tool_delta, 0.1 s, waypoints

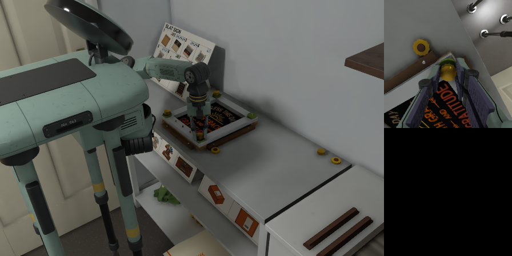R -7 782 1150, 0 100 -1, -100 0 -4, 25. Base. Camera 848, -3 55 84, 100 5 0

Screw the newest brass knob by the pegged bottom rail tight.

R498500500499499606492 B500500500
